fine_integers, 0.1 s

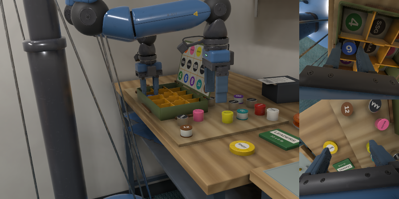R 315 -280 137, 0 0 -100, 22 97 0, 94. L 234 79 52, 0 1 -100, 100 1 0, 38. Base. Camera -80 -958 376, 27 91 -31, 95 -31 -6
31515,-27990,13671,-3532,-31186,38,9400,23448,7945,5250,-22129,-22250,-101,3833,0,0,0

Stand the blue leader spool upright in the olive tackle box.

31488,-28006,13694,-3532,-31186,37,9400,23455,7944,5427,-22135,-22252,-108,4474,-2,7,1
